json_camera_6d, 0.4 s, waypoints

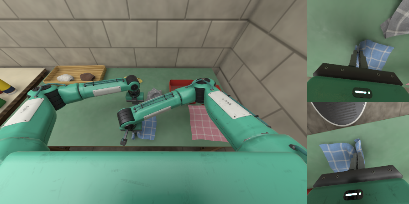R -118 176 629, 0 50 86, -100 0 0, 2. L -117 32 730, 0 66 75, 100 0 0, 8. Base. Head 0 54. Camera 660, 0 -58 -81
{"right": {"position": [-0.118, 0.176, 0.629], "rotation": [-0.002, 0.864, -0.504, -1.000, -0.003, -0.001], "gripper": 0.002}, "left": {"position": [-0.117, 0.032, 0.730], "rotation": [0.002, -0.748, 0.663, 1.000, 0.002, 0.000], "gripper": 0.008}, "base": [0.000, 0.000, 0.000], "head": [0.002, 0.948]}

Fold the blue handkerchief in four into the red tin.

{"right": {"position": [-0.139, 0.190, 0.647], "rotation": [-0.001, 0.864, -0.504, -1.000, -0.004, -0.005], "gripper": 0.000}, "left": {"position": [-0.138, 0.044, 0.750], "rotation": [0.001, -0.750, 0.662, 1.000, 0.002, 0.001], "gripper": 0.005}, "base": [0.000, 0.000, 0.000], "head": [0.003, 0.948]}
